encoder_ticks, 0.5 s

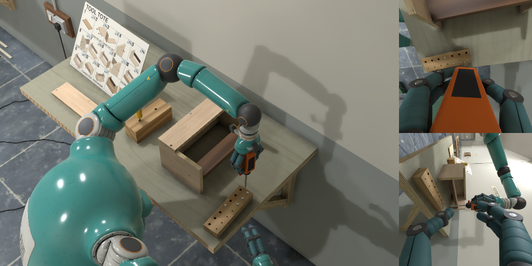R joints 84 88 -90 98 18 68 53, 450 -195 156, -3 100 2, -1 -2 100, 41, tips 0 -30 145, 12 28 147, -12 28 147. L joints 141 43 -105 81 -54 79 77, 526 31 204, -1 -2 -100, 95 32 -1, 35, tips 0 26 145, 12 -26 146, -12 -26 146. Torso joints 416. Base. Camera 104 -963 1605, 17 63 -76, 96 -29 -3
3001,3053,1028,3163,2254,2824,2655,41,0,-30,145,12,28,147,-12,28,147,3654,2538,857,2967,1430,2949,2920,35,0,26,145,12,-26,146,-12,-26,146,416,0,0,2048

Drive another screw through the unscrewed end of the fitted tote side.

3000,3052,1028,3162,2255,2824,2654,41,0,-30,146,12,28,147,-12,28,147,3645,2537,854,2973,1423,2937,2924,20,0,-10,127,12,3,136,-12,3,135,416,0,0,2048
